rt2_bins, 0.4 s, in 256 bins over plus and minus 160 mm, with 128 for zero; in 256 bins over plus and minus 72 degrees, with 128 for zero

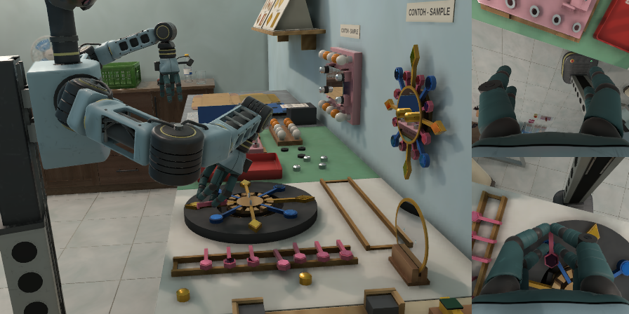R 318 -262 86, -55 2 -84, 2 100 1, 0, tips 19 -7 130, 19 7 130, -19 12 131, -19 -9 131. L 383 394 227, 0 0 -100, 0 -100 0, 112, tips 19 66 131, 19 -66 131, -19 -66 131, -19 66 131. Base. Camera 53 -1240 488, 31 90 -29, 94 -34 -4

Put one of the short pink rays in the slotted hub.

0 166 166 128 128 128 199 255 128 128 128 128 128 128 128 128 128 128 128 128 128 129 128 128 128 128 0 128 128 128 128 128 128 128 128 128 128 128 128 128 128 128
